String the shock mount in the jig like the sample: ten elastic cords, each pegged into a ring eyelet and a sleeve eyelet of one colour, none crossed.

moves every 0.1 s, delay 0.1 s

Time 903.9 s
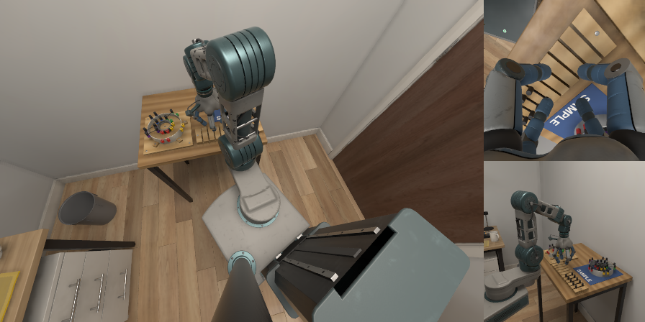C563 R470642375502600501482500598058t500462658i539500658m500538657r461500658e499543319

R543510507500496499500
R530517505
R518520502500499499500
R507514501
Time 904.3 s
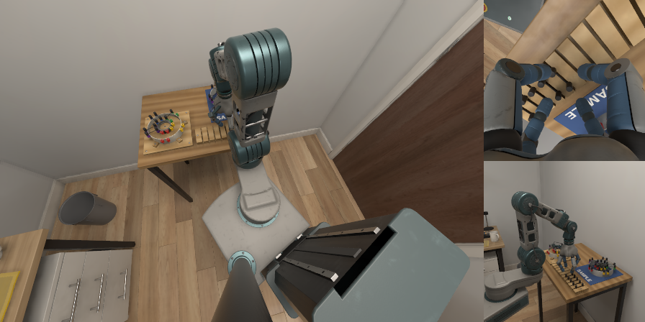C563 R487649377503600501477500597058t500462658i539500658m500538657r461500658e506543321

R502505501
hold
hold
R500504499
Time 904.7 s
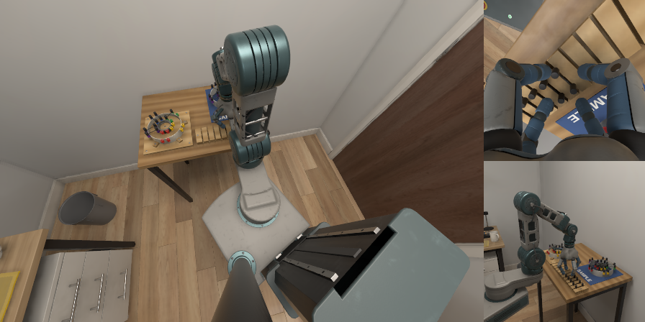C563 R487650377503600501477500597058t500462658i539500658m500538657r461500658e506543322

R500509499
R500511500
R500510501
R500506500
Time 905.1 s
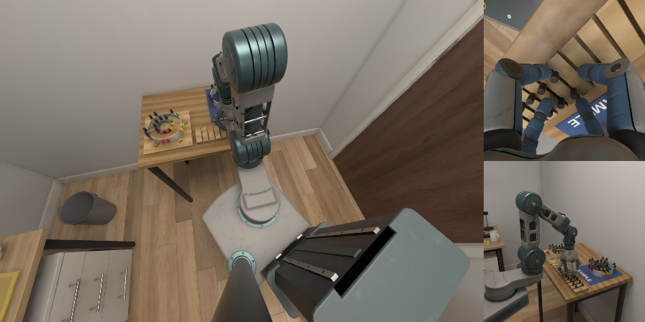C563 R488654377503600501477500597058t500462658i539500658m500538657r461500658e505543325

R500502500
hold
Rt500506500i494500500m500495500r505500500
hold
Rt500506500i494500500m500495500r505500500
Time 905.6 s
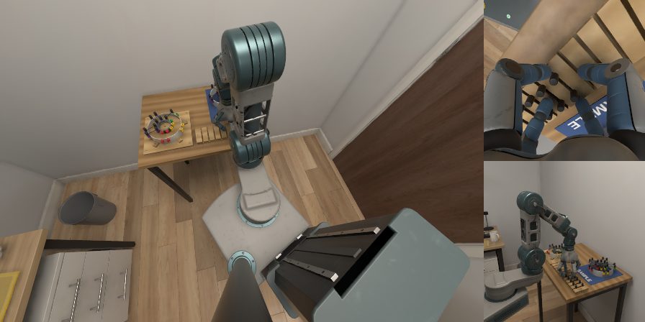C563 R487655377503600501477500597053t500465658i536500658m500536657r464500658e505544325

Rt500506500i494500500m500495500r505500500
Rt500506500i494500500m500495500r505500500
Rt500506500i494500500m500495500r505500500
Rt500506500i494500500m500495500r505500500
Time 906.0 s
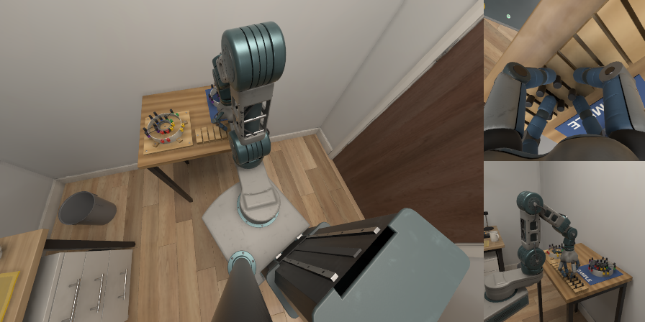C563 R488655377503600501477500597039t500472658i529500658m500531657r470500658e505544325

Rt500506500i494500500m500495500r505500500
Rt500506500i494500500m500495500r505500500
Rt500506500i494500500m500495500r505500500
Rt500506500i494500500m500495500r505500500
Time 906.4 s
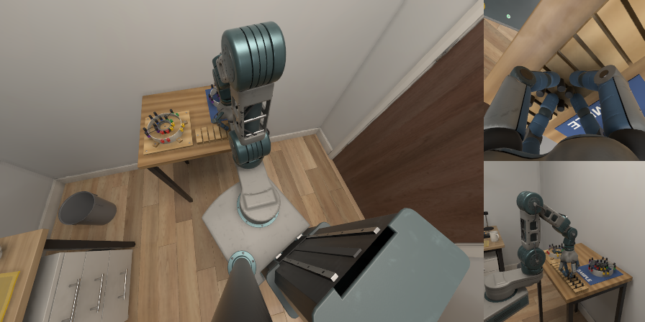C563 R488655377503600501477500597026t500480658i522500658m500525657r475500658e505544325

Rt500507499i494500499m500495500r505500500
Rt500502499i494500500m500499500r505500500
Ri494500500m500500499r505500500
Rt500500499i497500500r505500500
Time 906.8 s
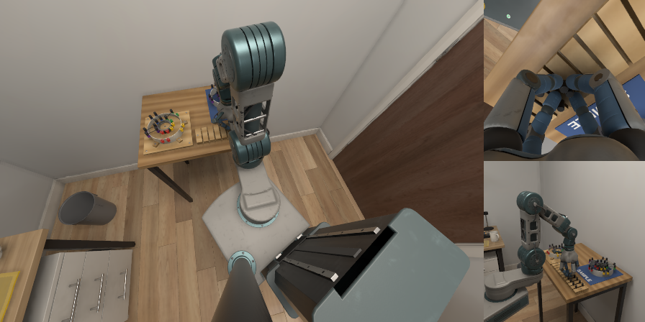C563 R488655377503600501477500597022t500483658i515500658m500524659r481500658e505544325

Ri501500499r506500500
Rr506500500
Ri498500499r501500499
Rt500505498i491500497m500493497r505500497
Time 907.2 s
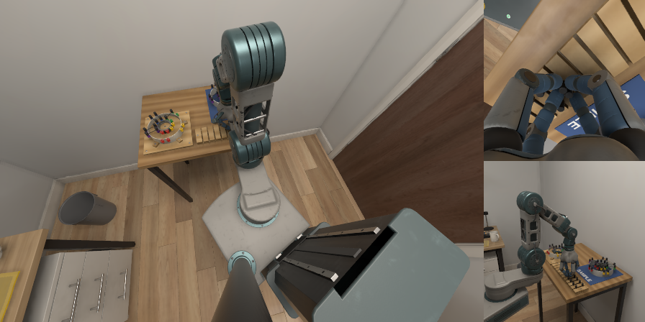C563 R487655377503600501477500597023t500483658i515500658m500524658r486500658e505544325

Rt500508496i487500494m500488495r509500494
Rt500509496i488500494m500487495r511500494
hold
Rm500489495
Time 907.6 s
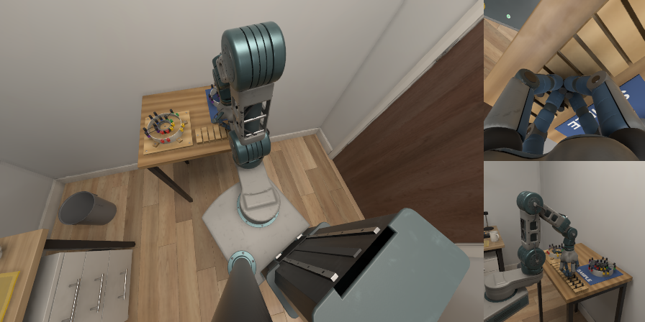C563 R487655377503600501477500597020t500484657i513500657m500523657r487500657e505544325

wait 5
Rt500504498i494500497m500494498r505500497
Rt500501500i499500500m500500501r499500500
Rt500498500i502500500m500502500r498500500
Rt500496500i504500500m500504500r496500500
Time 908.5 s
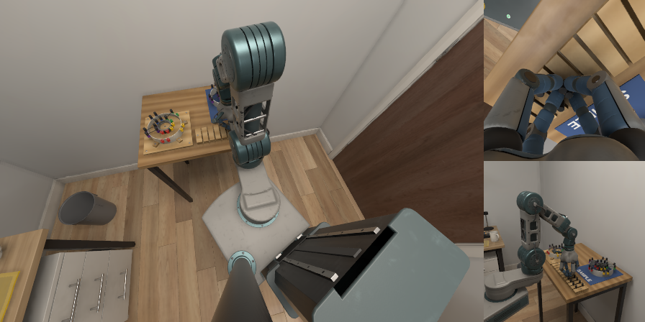C563 R487655377503600501477500597021t500483658i513500657m500523658r486500657e505544325

Rt500489499i514500499m500510499r487500499
Rt500489500i515500500m500511500r487500500
Rt500493500i511500500m500505500
Ri504500500m500498500
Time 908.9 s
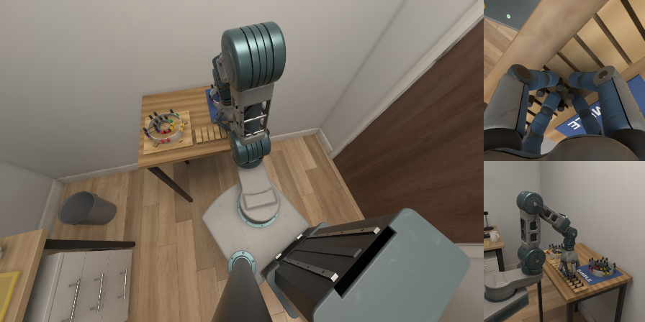C563 R488655377503600501477500597039t500474657i524500657m500532657r476500657e505544325

Ri501500500m500495500
hold
Rt500505500i496500500m500495500r505500500
Rm500495500
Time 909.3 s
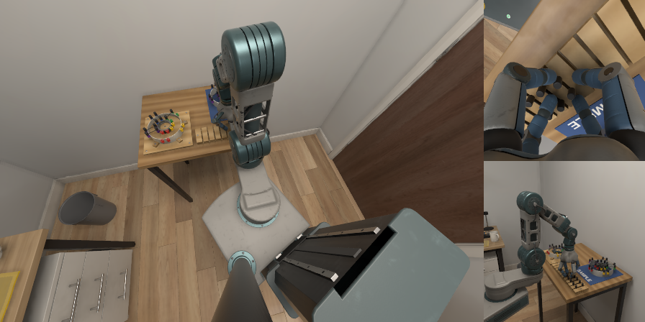C563 R488655377503600501477500597039t500472657i528500657m500529658r471500657e505544325

Rt500505500i496500500m500495500
Rt500505500i496500500m500495500r505500500
Rt500505500i496500500m500495500r505500500
Rt500505500i496500500m500495500r505500500
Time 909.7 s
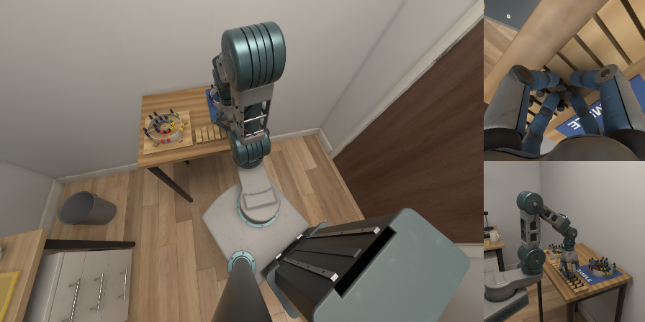C563 R488655377503600501477500597028t500478658i524500657m500524658r477500657e505544325

Rt500505500i496500500m500494500r505500500
Rt500501500i496500500m500499500r505500500
Rt500500499i496500500r505500500
Ri495500500r505500500
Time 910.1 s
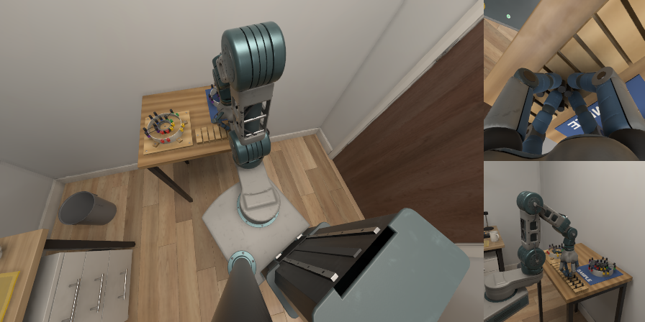C563 R487655377503600501477500597022t500481658i519500657m500522659r483500657e505544325

Ri495500500m500499499r505500500
Ri495500500r505500500
Ri495500500r501500500
Rt500503499i496500498m500493498r505500498
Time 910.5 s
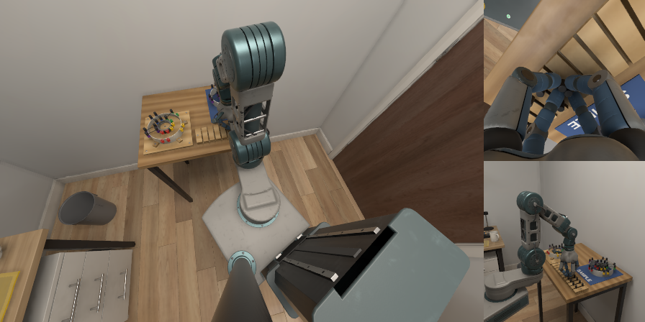C563 R488655377503600501477500597023t500480658i514500658m500522658r487500658e505544325

Rt500507497i490500494m500487494r511500493
Rt500508496i489500493m500486494r513500492
Rm500488494r512500493
Rr511500494
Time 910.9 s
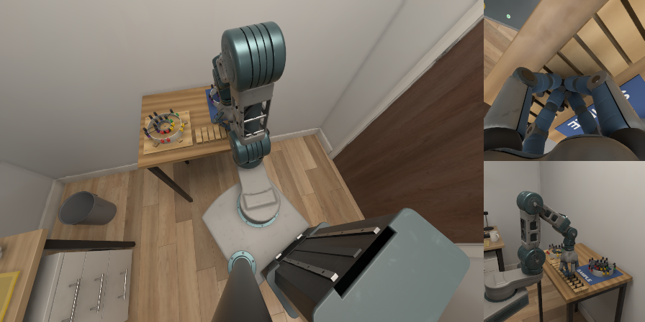C563 R487655377503600501477500597019t500482657i513500657m500520658r489500657e505544325

hold
hold
R500486500t500509496i487500492m500485493r514500492
R499470500t500516492i477500485m500475486r524500485
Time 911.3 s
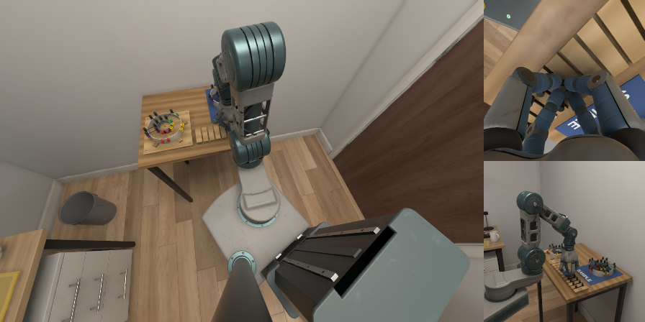C563 R488654377503600501477500597019t500482657i513500657m500520657r489500657e505544325

R492461498t500522487i469500477m500467478r532500476
R481460497t500524485i465500473m500463474r536500472
R466471496t500527483i462500469m500460471r538500468
R455485493t500528482i461500467m500459469r539500466
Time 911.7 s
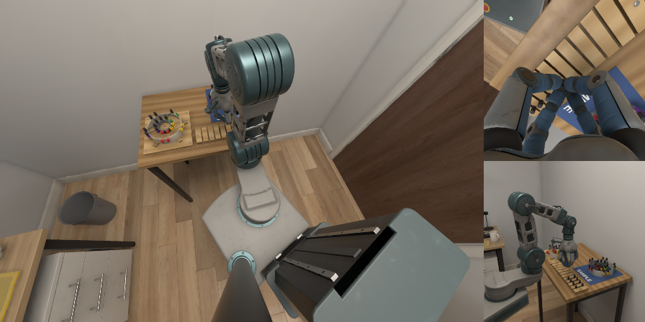C563 R479637376503600501477499597017t500482656i512500656m500519657r490500656e506544316

R448495492
R447498492
R448500492500500501500
R448500492
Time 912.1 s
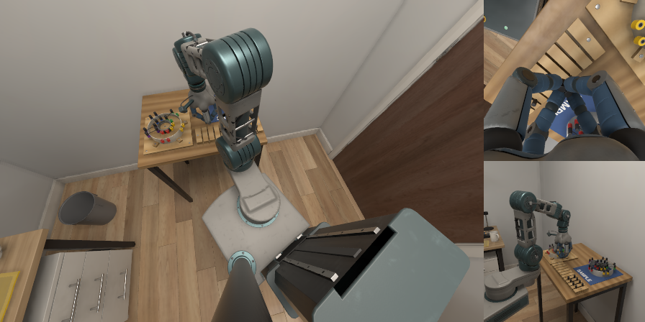C563 R460636373504600501477500597017t500482656i512500656m500519657r490500656e498543318

R448500492
R447500492
R448500492
R448500492
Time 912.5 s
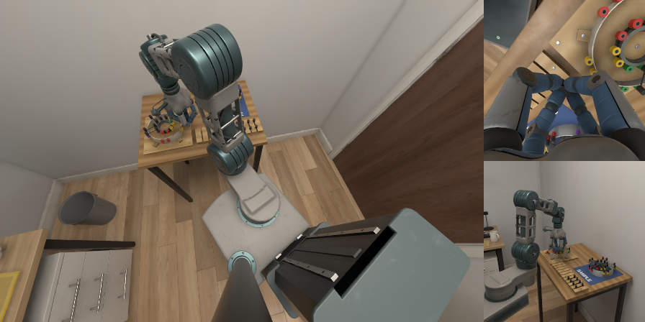C563 R437636369503600501477500597017t500482656i512500656m500519657r490500656e485544322

R449500493
R450500493500500502500
R455503493
R463507494
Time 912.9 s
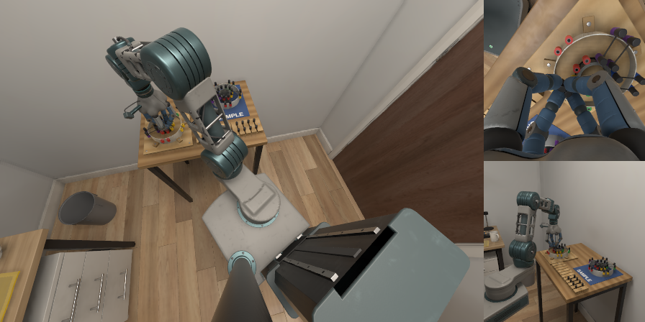C563 R415636366502600501477500597017t500482656i512500656m500519657r490500656e470547325

R477514497
R490518499
R498512500
hold
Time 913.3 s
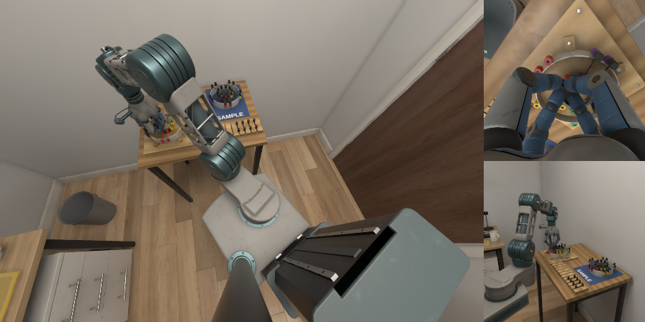C563 R407642365502600501477500597017t500482656i512500656m500519657r490500656e461550327

R500500500
hold
hold
R500502500
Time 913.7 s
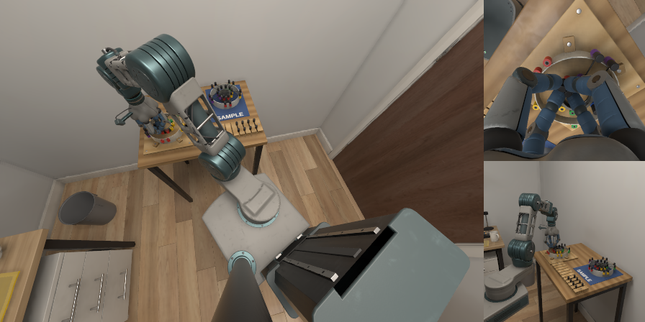C563 R406643365502600501477500597017t500482656i512500656m500519657r490500656e461550327

R501504501
R501505501i461499467r539499467
R501505500i461499467r539499467
R500505500i461499467r539499467
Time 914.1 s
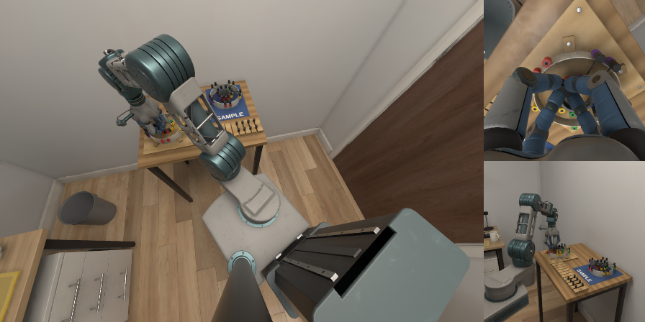C563 R407644365502600501477500597017t500482656i512500656m500519657r490500656e460551327

R500506500i461499467r539499467
R500505500i461499467r539499467
Ri461499467r539499467
Ri461499467r539499467
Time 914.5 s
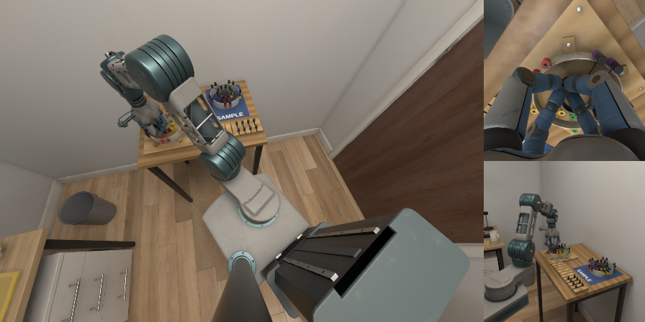C563 R406646365501600501477499597017t500482656i512500656m500519657r490500656e460551328

Ri461498467r539498467
Ri461498467r539498467
R500504500i461498467r539498467
R500506500i461498467r539498467
R500508500i461498467r538498467
R500509500i461498467r538498467
R500511500i461498467r538498467
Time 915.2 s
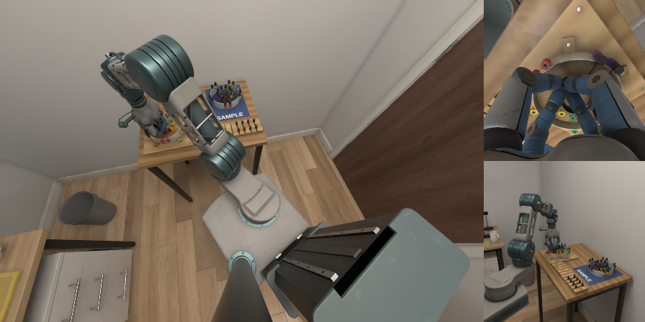C563 R406646365501600501477499597017t500482656i512500656m500518657r490500656e459551328

R500512500i461498467r538498467
R500511500m500459468r539500466
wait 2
R500506500t500526483i463500470m500461471r537500469
R500502500t500521488i470500478m500468479r530500477
